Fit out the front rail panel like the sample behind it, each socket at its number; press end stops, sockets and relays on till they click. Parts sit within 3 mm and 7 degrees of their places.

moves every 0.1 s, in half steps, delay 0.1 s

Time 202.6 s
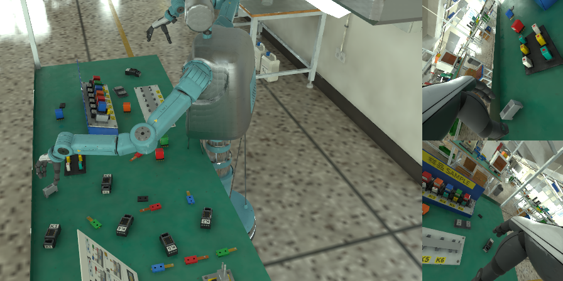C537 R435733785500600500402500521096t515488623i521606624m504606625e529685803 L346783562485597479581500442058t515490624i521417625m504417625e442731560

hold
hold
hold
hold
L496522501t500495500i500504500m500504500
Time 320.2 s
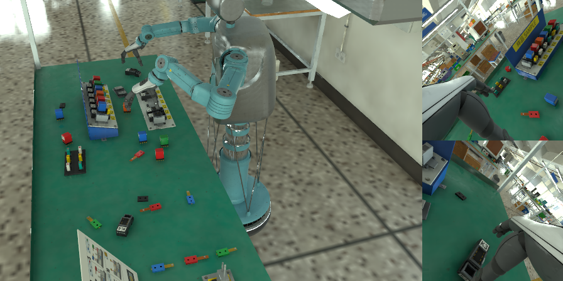C537 R389785821500600500404500528096t515488623i521604624m504605625e484725824 L434734618500600500600500505096t515511623i521395625m504395625e511697569

R502544493
R502558493
R499556498
R500540500
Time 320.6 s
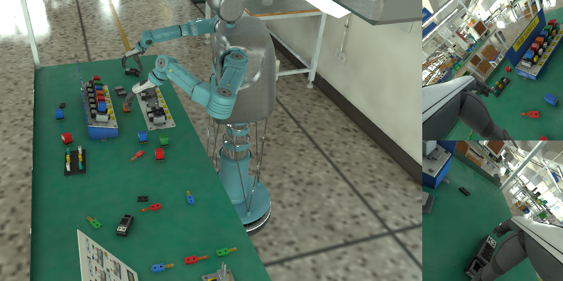C537 R389795820500600500404500528096t515488623i521604624m504605625e483729822 L434734618500600500600500505096t515511623i521395625m504395625e511697569

R500522500
R500508500501502502500
hold
R500500500
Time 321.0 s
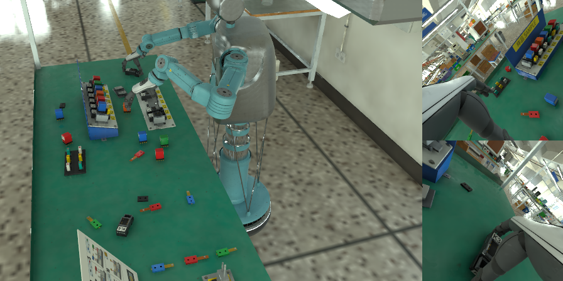C537 R389798820500600500404500529096t515488623i521604624m504605625e483731821 L434734618500600500600500505096t515511623i521395625m504395625e511697569

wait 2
Rt500505501i500491501m500494500
R501502502499500498500t500510501m500488500
Rt500508501m500488500
Rt500505500i500501500m500495500
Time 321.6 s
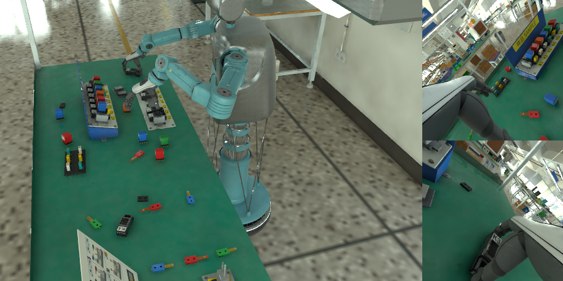C537 R390798820500600500404500529085t515495624i521596625m504596625e483731821 L434734618500600500600500505096t515511623i521395625m504395625e511697569

Rt500504501i500497501m500499500
Rt500513502i500491501m500497500
Rt500522502i500485501m500493500
Rt500524501i500484501m500491500
Rt500524501
R498490501
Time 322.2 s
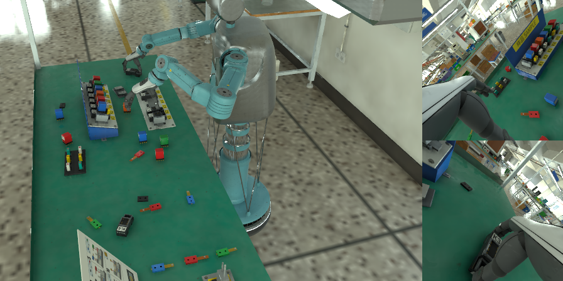C537 R390798820501600500404501529082t515498625i521595626m504595625e483731821 L434734618500600500600500505096t515511623i521395625m504395625e511697569

R497468499501498502500
R503442490501496502500
R511420477500492500500
R522414451500486500500
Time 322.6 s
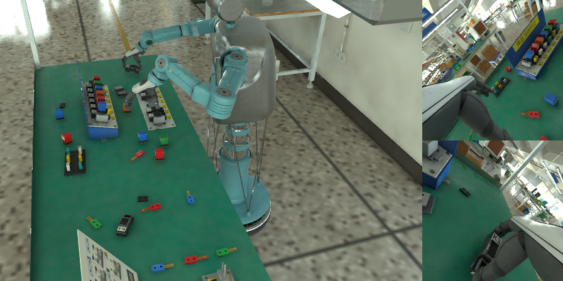C537 R390790819500600500404500527082t515498625i521595626m504595625e484728823 L434734618500600500600500505096t515511623i521395625m504395625e511697569

R533418422500484500500
R542432401499482498500e516470520
R549446390499480498500
R553462384499480498500t502523501i499485501m500491500
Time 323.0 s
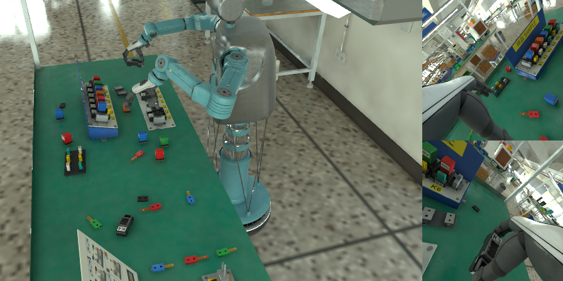C537 R398773799499600501401499514082t515498625i521595626m504595625e488721828 L434734618500600500600500505096t515511623i521395625m504395625e511697569

R553472380497480499500
R553482378497478499500
R553490378499478498500
R554500377499478498500
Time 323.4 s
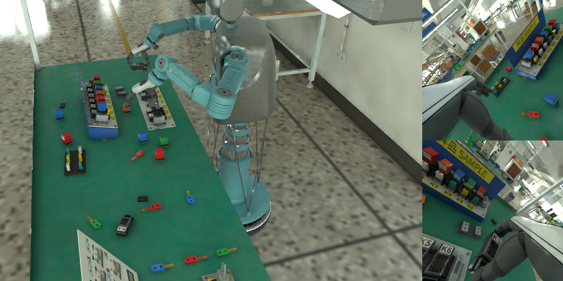C537 R408768777499600500400499500082t516498625i521595626m504595625e487722827 L434734618500600500600500505096t515511623i521395625m504395625e511697569

R553506378500478500500e464528466
R553514378500480500500
R551522380499480498500
R551536385499480498500
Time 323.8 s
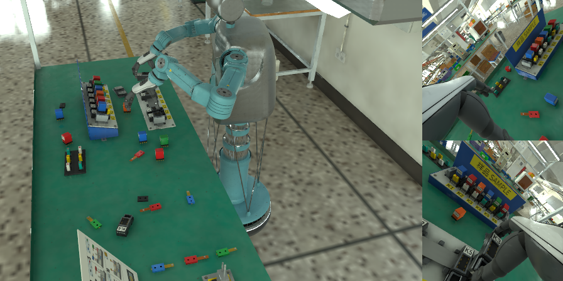C537 R421771748500600500401500483082t516498625i521595626m504595625e478731817 L434734618500600500600500505096t515511623i521395625m504395625e511697569

R549552390499480498500
R540564408498482501500
R529572434498486501500
R518566461500490500500e505528474
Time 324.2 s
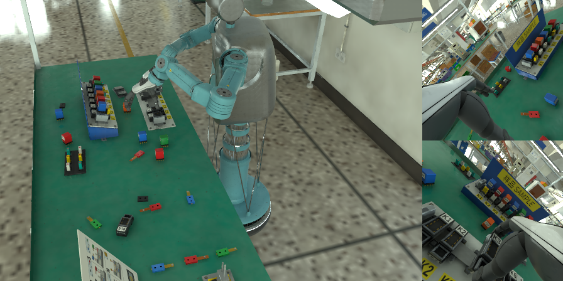C537 R429784729500600500404500471082t516498625i521595626m504595625e475742806 L434734618500600500600500505096t515511623i521395625m504395625e511697569

R507552485e507516489
R501534497e507508497
hold
R500502500
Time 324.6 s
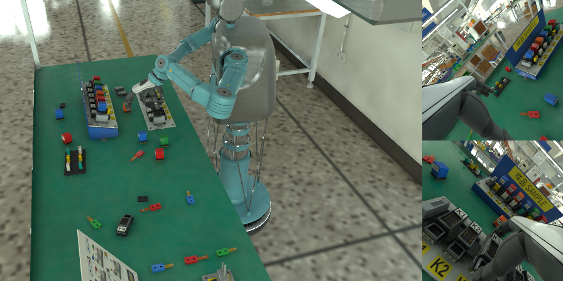C537 R430792727500600500405500469082t516498625i521595626m504595625e476745804 L434734618500600500600500505096t515511623i521395625m504395625e511697569

Rt500524501
hold
R500500500t500527501i500482501
R500502496502500499500t500529500i500481500m501490500
R499508492
R497516493503500501500t501529500
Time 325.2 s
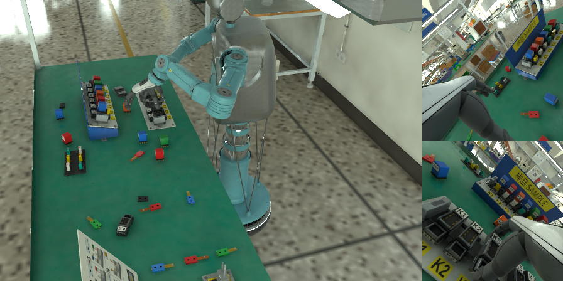C537 R430792726500600501405500469082t515498625i522594625m504595625e476745803 L434734618500600500600500505096t515511623i521395625m504395625e511697569

R499524498
R500520500
R500516500
R502514499
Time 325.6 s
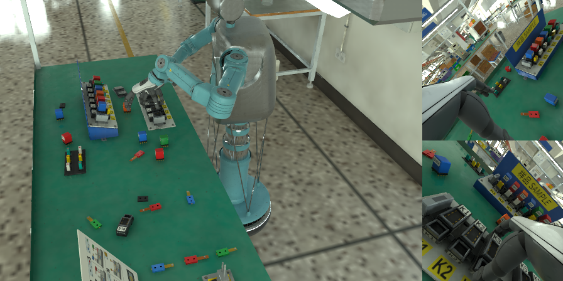C537 R430797726500600502405500469082t515498625i522594625m504595625e477747802 L434734618500600500600500505096t515511623i521395625m504395625e511697569

R500512500
R500514500501500497500
R500518500
R503522501
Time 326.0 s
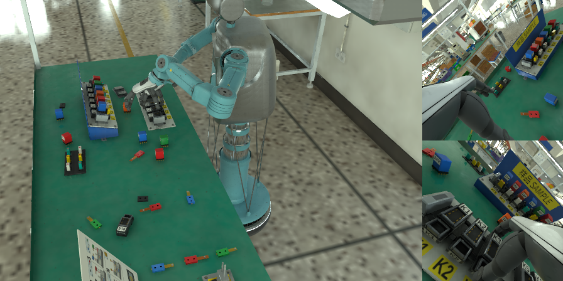C537 R429797725500600502405500469082t515497625i521594625m504595625e477747802 L435733618500600500600500505096t515511623i521395625m504395625e511697569

R503524501
hold
hold
R503512501t501523501i500486501m500493500
R503502501t500508501i500496501m500498500
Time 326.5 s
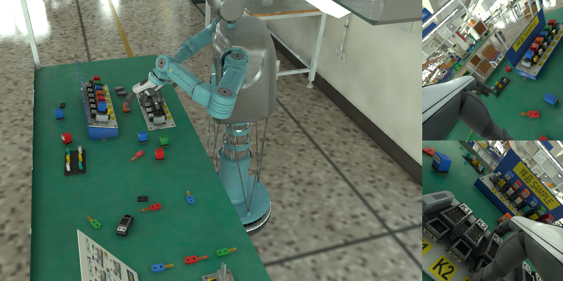C537 R429798725500600502405501469082t514496624i521593625m504594625e477747802 L435734618500600500600500505096t515511623i521395625m504395625e511697569

R503502501t500499500i500501500m500501500
Rt500498500i500501500m500501500
Rt500498500i500501500m500502500
Rt500498500i500502500m500502500
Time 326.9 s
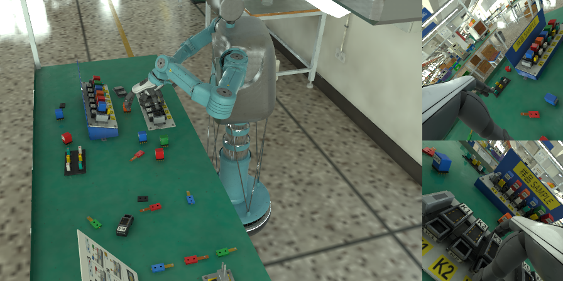C537 R430798725500600502405501469086t514494624i521596625m504596625e477747802 L434734618500600500600500505096t515511623i521395625m504395625e511697569

Rt500495499i500506500m500507500
Rt501494499i500509499m500509500
Rt501497499i500507499m500507500
R500492500t501499500m500503500 L498498494500498500500
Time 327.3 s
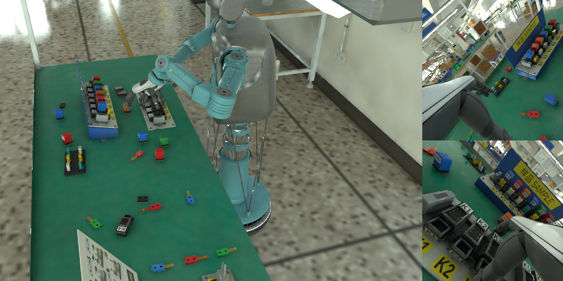C537 R430798725501600502405501469096t515489623i521604625m504604625e477747802 L434734618500600500600500505096t515511623i521395625m504395625e511697569

R500472500 L491494476500494500500
R500448500501500502500i500499500 L484492452502488499500
R499424503501502502500 L475492428504482500500
R498404507500506500500 L466494408504478500500
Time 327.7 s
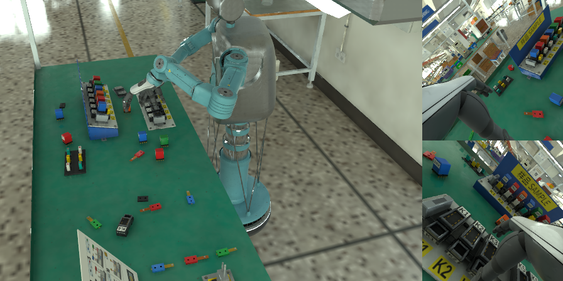C537 R430790726500600502405500469096t515489623i521604624m504605625e475745803 L432732612501600502599499511096t515511623i521395625m504395625e514697569

R497392516499508498500e469458509 L457498390505472502500
R497386527499510498500e469450514 L453502381505466502500
R498384539500512500500e476446522 L455506378505464502500
R496390553500512500500 L456510378505462502500
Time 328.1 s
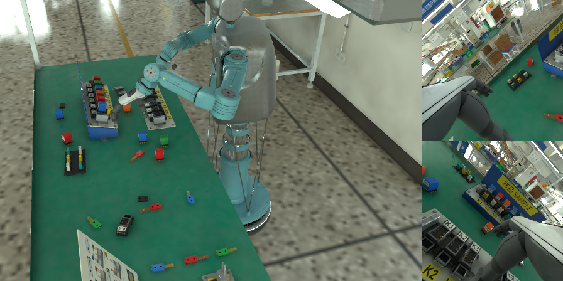C537 R429767730500600501403500475096t515489623i521604624m504605625e469735806 L423732588499600506595499532096t515511623i521395625m504395625e514698569

R495398568499512498500 L459512374504460505500
R493408579499512498500 L462514375504460505500
R491418591499512498500 L466520376504460505500e472498506
R493430601500512500500 L469524377505460507500
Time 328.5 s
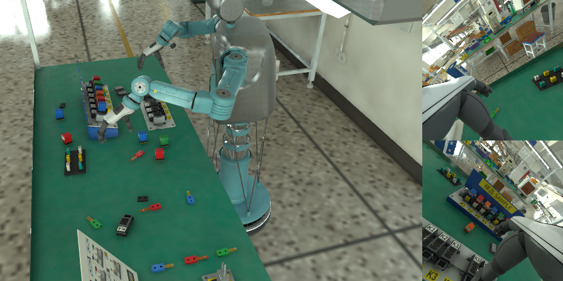C537 R429748742500600501401500483096t515489623i521604624m504605625e470726813 L415734565495599509584499555096t515511623i521395625m504395625e510699570

R493442607500512500500 L475528377503458507500
R491454608500510500500 L486540377503458507500
R492468599499508498500 L499554383503460507500
R495482583499508498500 L517568396503462507500
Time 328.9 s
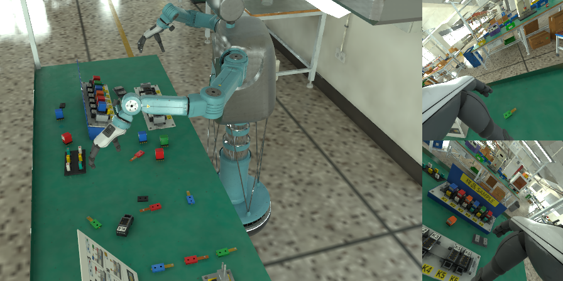C537 R427735767500600500400500492096t515489623i521604624m504605625e486714829 L410742536487599511561499579096t515511623i521395625m504395625e500700573

R495492560 L536586418500462506500
R498496539 L551600442500462506500
R499498520501502502500 L558610468500464506500
L556610485500466506500
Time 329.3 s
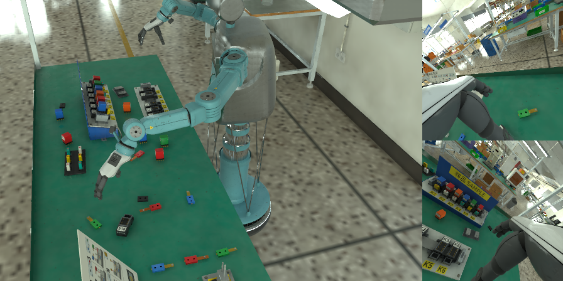C537 R426733778501600500400501494096t515489623i521604624m504605625e493710833 L417758521481598509541499591096t515511623i521395625m504395625e501705572

L545600494500472506500e515518494
L528584496501478504500
L513562495501486504500
L505542496501490502500
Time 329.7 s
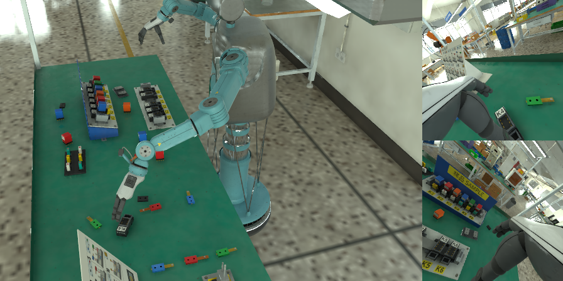C537 R426733779500600500400500495096t515489623i521604624m504605625e494710833 L426780519476597505520500598096t515511623i521395625m504395625e505710572

L501520497
hold
hold
L497522503
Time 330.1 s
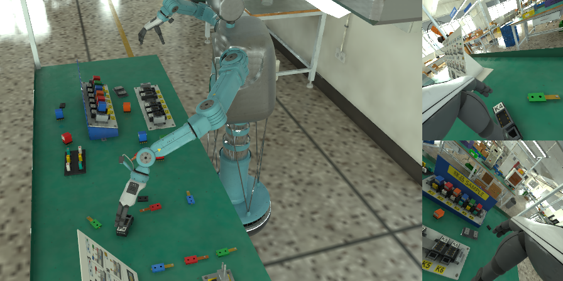C537 R426733779500600500400500495096t515489623i521604624m504605625e494710833 L427784518475597504516500599096t515511623i521395625m504395625e503712572

L496546506500502500500
L497558503
L498556501
L500540500
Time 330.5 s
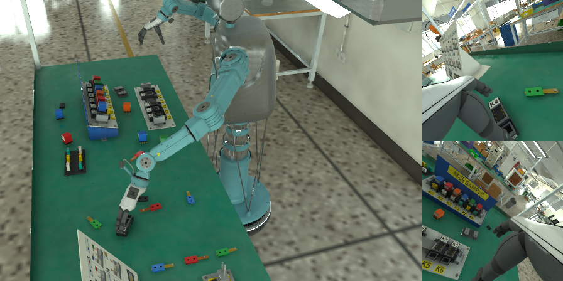C537 R426733778500600500400500495096t515489623i521604624m504605625e494710833 L426792519475597505517500598096t515511623i521395625m504395625e500715574

L500522500
L500508500
hold
hold
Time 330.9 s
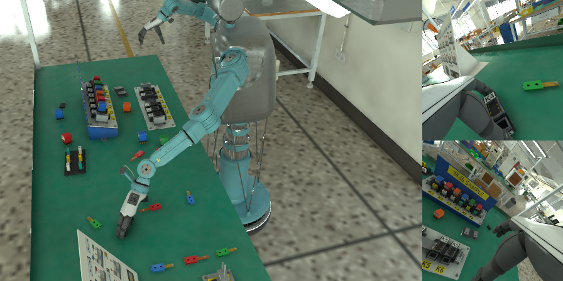C537 R426733778500600500400500495096t515489623i521604624m504605625e494710833 L426798519475597505517500598096t515511623i521395625m504395625e498719576

L500502500t500493501i500503501m500503500
Lt500490501i500508501m500509500
L500502500i500512501m500512500
Lt500493500m500510500
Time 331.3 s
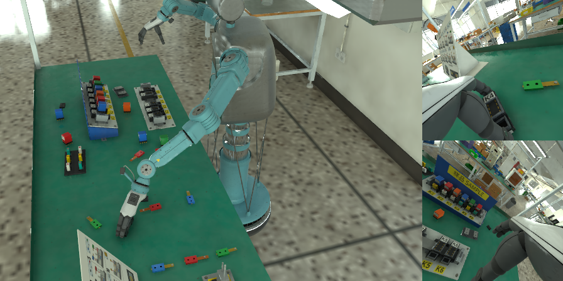C537 R426733778500600500400500495096t515489623i521604624m504605625e494710833 L426798519475597505517500598085t515503624i521403626m504402625e498719577

Lt500499500i500497499
Lt500490501i500502501m500502500
Lt500481501i500509502m500505500
Lt500473500i500516502m501508500
hold
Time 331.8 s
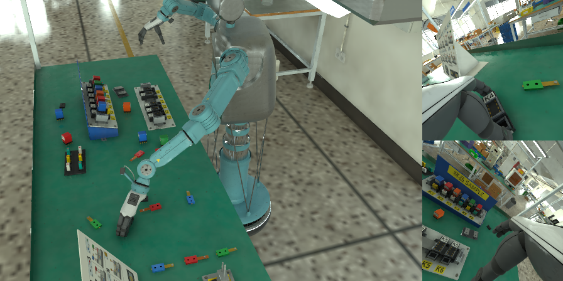C537 R426733779500600500400500495096t515489623i521604624m504605625e494710833 L426798519475597505517500598082t515501624i521403626m504403625e497719577

L501490497m501510500
L501468497498500501500m500510500
L501446515498502501500
L500428540500506500500
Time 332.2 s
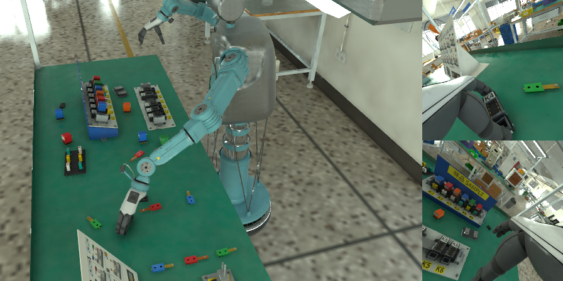C537 R426733778500600500400500495096t515489623i521604624m504605625e494710833 L426792520474597504518501598082t515500624i521403626m504403625e501715574

L499428571500510500500
L498436599500514500500
L499450618502516499500
L498460627502518499500
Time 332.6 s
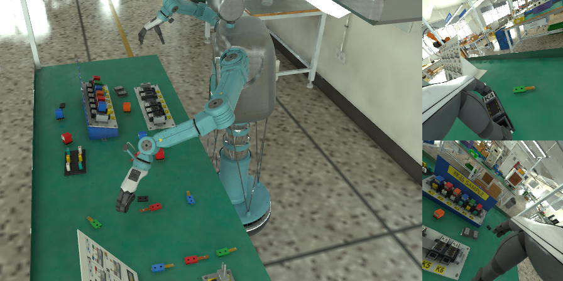C537 R426733778500600500400500495096t515489623i521604624m504605625e494710833 L426779539475597506526501596082t515500624i521403626m504403625e513707569

L497468629502518499500
L498474631502518499500
L498478631502518499500
L498484633501518497500e484498502
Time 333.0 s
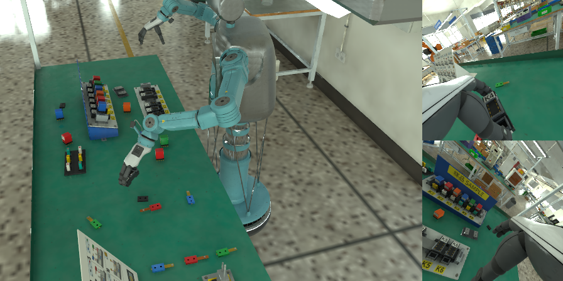C537 R426733778500600500400500495096t515489623i521604624m504605625e494710833 L426773563475597508537501593082t515500624i521403626m504403625e516706569

L498486633501520497500e474498503
Re500496500 L498486633502520499500
L498490633502520499500t502475500i499515501
L498492633501520497500
